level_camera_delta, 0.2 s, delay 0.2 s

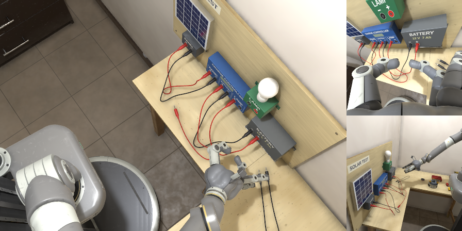R 186 1173 246, 37 51 77, 71 38 -60, 22, tips 0 -24 158, 30 124 158, 0 21 160, -30 125 157. Base. Camera 1388, 0 95 30, 100 0 0

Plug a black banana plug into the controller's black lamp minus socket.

R557538450479488477501t500500500i500502499m500500500r500500500 B500500500
